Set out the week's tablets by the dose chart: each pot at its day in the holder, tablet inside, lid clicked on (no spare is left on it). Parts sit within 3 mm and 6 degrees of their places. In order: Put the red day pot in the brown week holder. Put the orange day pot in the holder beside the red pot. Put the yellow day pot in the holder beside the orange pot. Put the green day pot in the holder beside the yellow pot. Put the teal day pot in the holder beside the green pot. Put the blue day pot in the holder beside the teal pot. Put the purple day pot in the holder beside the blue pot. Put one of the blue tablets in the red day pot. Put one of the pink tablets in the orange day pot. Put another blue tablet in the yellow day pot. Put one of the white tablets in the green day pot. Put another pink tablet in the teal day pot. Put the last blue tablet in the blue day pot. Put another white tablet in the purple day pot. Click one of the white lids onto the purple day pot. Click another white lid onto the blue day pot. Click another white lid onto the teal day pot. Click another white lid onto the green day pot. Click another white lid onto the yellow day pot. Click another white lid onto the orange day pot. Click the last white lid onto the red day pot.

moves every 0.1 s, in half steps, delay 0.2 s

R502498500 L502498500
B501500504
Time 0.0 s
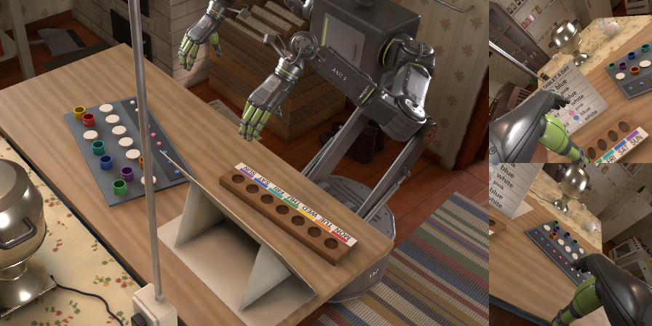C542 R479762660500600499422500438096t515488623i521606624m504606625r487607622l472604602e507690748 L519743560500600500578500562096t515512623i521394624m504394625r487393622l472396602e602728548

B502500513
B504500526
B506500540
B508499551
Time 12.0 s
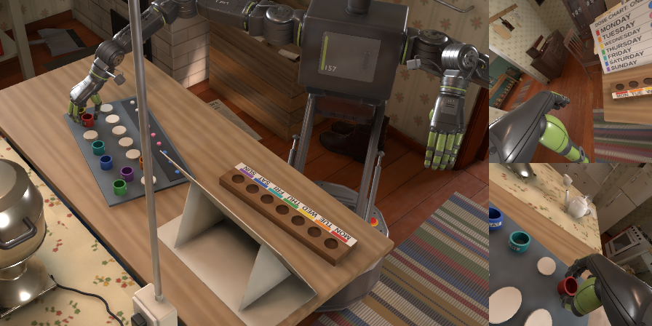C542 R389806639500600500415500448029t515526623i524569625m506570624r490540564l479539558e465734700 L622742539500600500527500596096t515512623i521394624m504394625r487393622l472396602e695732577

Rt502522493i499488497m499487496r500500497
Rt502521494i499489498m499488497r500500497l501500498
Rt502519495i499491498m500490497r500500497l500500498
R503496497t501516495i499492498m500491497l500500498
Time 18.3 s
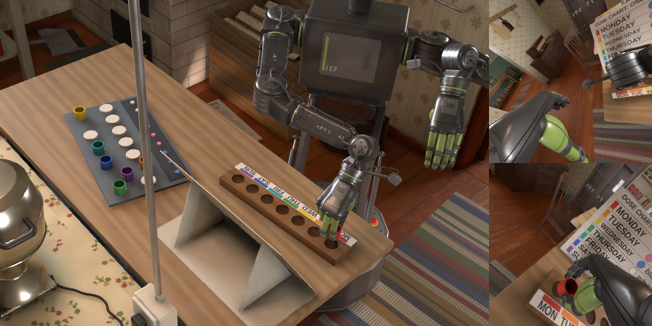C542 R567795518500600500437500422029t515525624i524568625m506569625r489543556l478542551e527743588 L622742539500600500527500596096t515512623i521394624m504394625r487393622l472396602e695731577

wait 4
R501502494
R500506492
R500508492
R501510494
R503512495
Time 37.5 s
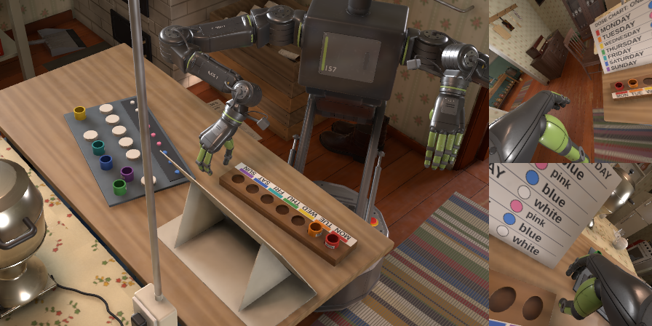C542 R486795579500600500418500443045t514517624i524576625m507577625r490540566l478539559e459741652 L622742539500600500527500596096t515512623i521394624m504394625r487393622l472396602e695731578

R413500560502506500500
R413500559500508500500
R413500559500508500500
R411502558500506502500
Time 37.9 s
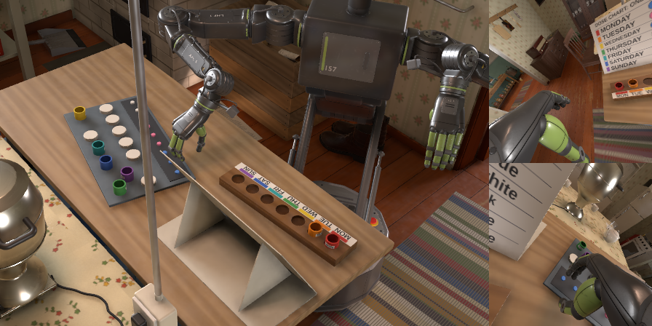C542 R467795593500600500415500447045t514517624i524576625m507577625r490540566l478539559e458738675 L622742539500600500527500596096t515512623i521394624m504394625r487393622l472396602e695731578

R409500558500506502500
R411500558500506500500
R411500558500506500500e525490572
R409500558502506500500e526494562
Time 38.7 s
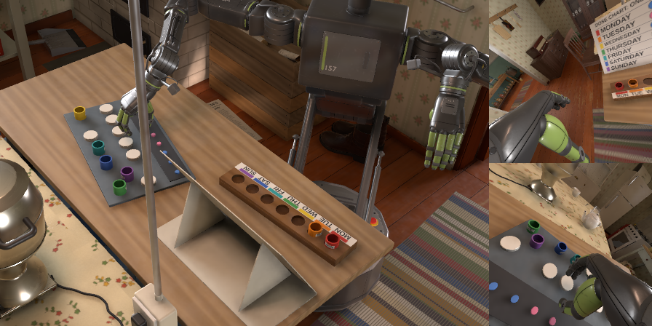C542 R426795620501600500411501455045t514517624i524576625m507577625r490540566l478539559e466733703 L622742539500600500527500596096t515512623i521394624m504394625r487393622l472396602e695731578

R411500558502506500500
R410498556500506500500
R410498556500506502500
R410500556500506502500e499508498
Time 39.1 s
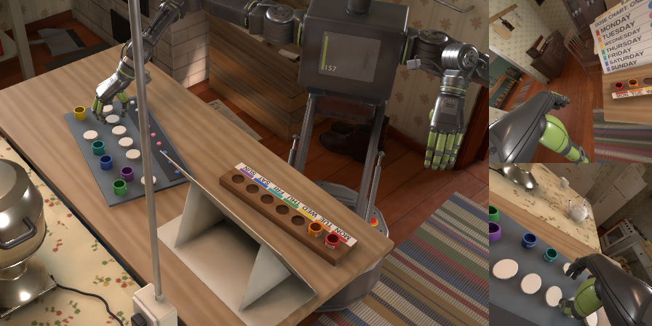C542 R406795633501600500409501459045t514517624i524576625m507577625r490540566l478539559e468732706 L622742539500600500527500596096t515512623i521394624m504394625r487393622l472396602e695731578

R417500551500506500500
R429500544
R446500534501502502500
R464498522
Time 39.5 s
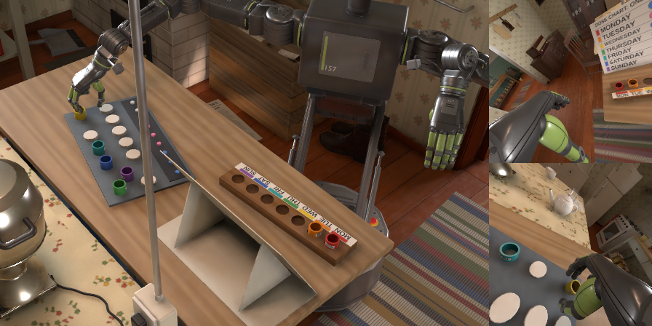C542 R388795645501600500407501463045t514517624i524576625m507577625r490540566l478539559e466733703 L622742539500600500527500596096t515512623i521394624m504394625r487393622l472396602e695731578

R481498512
hold
hold
hold
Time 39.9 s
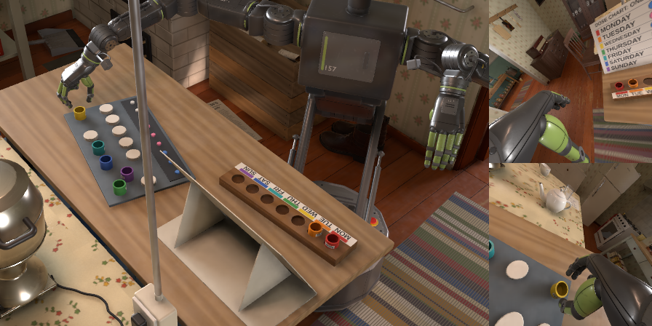C542 R382795648500600500407500463045t514517624i524576625m507577625r490540566l478539559e465734701 L622742539500600500527500596096t515512623i521394624m504394625r487393622l472396602e695731578

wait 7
R505498497
hold
hold
hold
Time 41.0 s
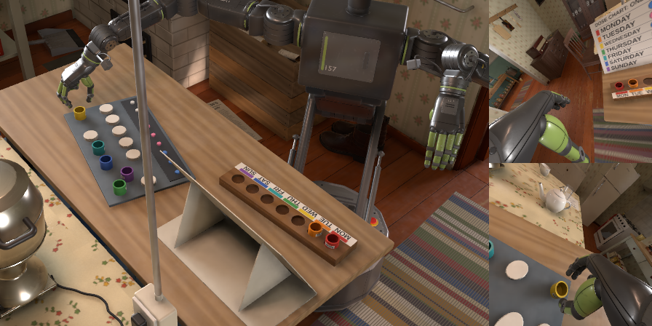C542 R382795648500600500407500463045t514517624i524576625m507577625r490540566l478539559e466734702 L622742539500600500527500596096t515512623i521394624m504394625r487393622l472396602e695731578

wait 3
R501518496
R499538496
R499540496
R499532496
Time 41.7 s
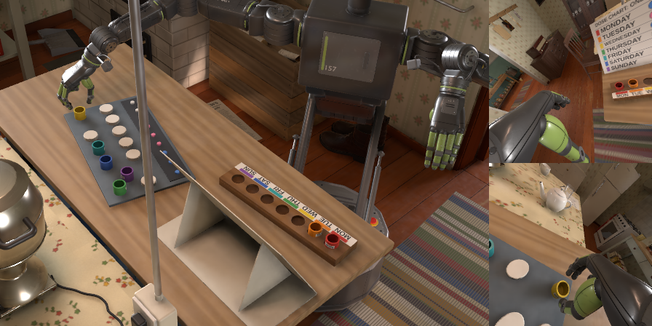C542 R382799648500600500407500463045t514517624i524576625m507577625r490540566l478539559e465734700 L622742539500600500527500596096t515512623i521394624m504394625r487393622l472396602e695731578

R501520496
R503510497
R505502497
hold
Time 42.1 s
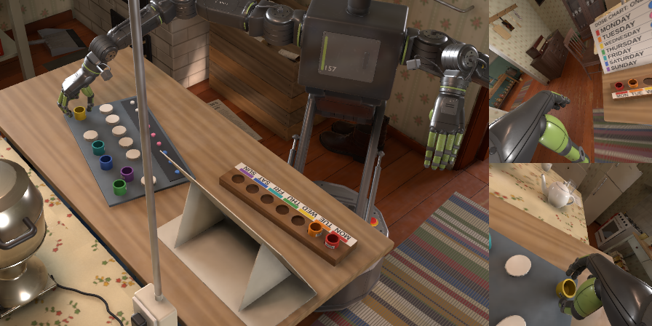C542 R381805648500600500407500463045t514517624i524576625m507577625r490540566l478539559e464734699 L622742539500600500527500596096t515512623i521394624m504394625r487393622l472396602e695731578

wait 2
Rt501510500i500491500m500490500
Rt501509499i499497500m499496499r500500499
Rt500503500i500497500m500497500r499500500
Rt500497500i500496500
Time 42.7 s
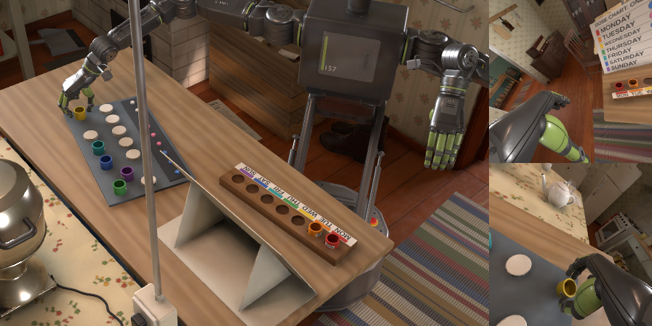C542 R381805648500600500407500463035t515522624i524572625m507572625r490540566l478539559e464734699 L622742539500600500527500596096t515512623i521394624m504394625r487393622l472396602e695731578

Ri500497501m500501501r500500501
Ri500497500
Rt501511498i499497499m500494498r500500499
Rt502526494i498490497m499487496r500500497l501501498
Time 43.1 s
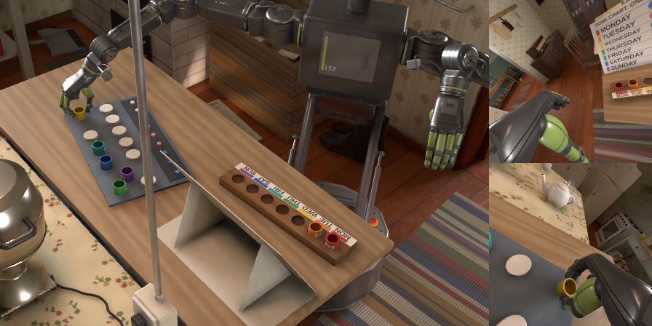C542 R381805648500600500407500463035t515521624i524569625m506573625r490540566l478539559e464734699 L622742539500600500527500596096t515512623i521394624m504394625r487393622l472396602e695731578

Rt500498501i500501500m500495500r500501500l501500501
Rt500508499i500494499m500496499r500501500l501500500
Rt501522493i499488497m500490496r500501498l500500498
Rt502529490i498487496m500489495r500500497
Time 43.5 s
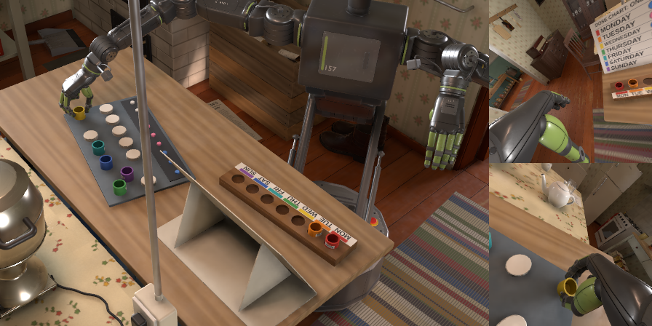C542 R381805648500600500407500463030t516524624i523568625m506569625r490540565l479539559e464734699 L622742539500600500527500596096t515512623i521394624m504394625r487393622l472396602e695731578

Rt502525492i498489497m500490496r500500497
Ri499488497m499488497r500500497l501501498
Rt502522494m499489497l501501498
Rt502520494i499489497r500500497l501501498
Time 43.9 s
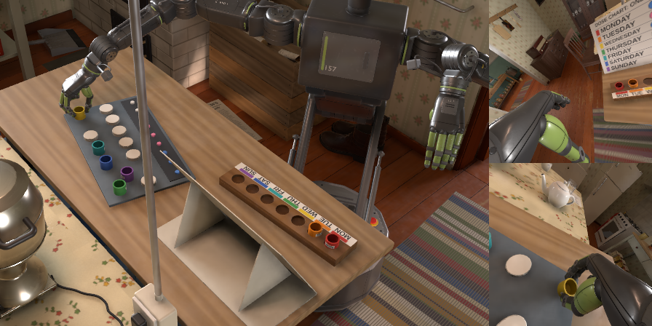C542 R381805648500600500407500463027t515526624i523567625m507569624r490541562l479540556e464734699 L622742539500600500527500596096t515512623i521394624m504394625r487393622l472396602e695731578

Rt502518495i498490498m500491497l500500498
R503494497t501515496i498492498m500492497r500501497l500500498
R503486497t501514497i499493498m500493498l500500498
R505472497t501513497r500501498
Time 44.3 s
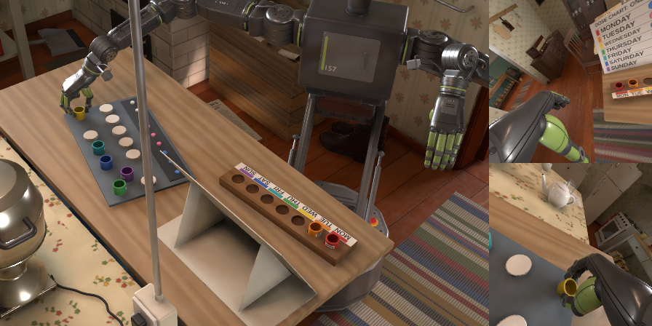C542 R381805648500600500407500463028t515525624i524566625m506569625r490541559l479541553e464734699 L622742539500600500527500596096t515512623i521394624m504394625r487393622l472396602e695731578

R505460497m500494498r499501498l500501499
R515452489i499494499
R535450476500498500500r499501499l500501499
R557460461500496500500t501514496i499493498
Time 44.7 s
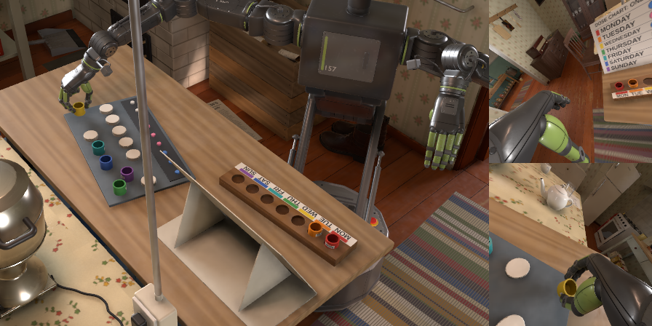C542 R382798648500600500407500463028t515525624i524566625m506569625r490542556l478541552e465733701 L622742539500600500527500596096t515512623i521394624m504394625r487393622l472396602e695731578

R579478448500496498500e514500526
R590492438500494498500
R593498435500494500500t502516496i499492498m500493498
R592500437500496500500t502519495i498491497m500491497
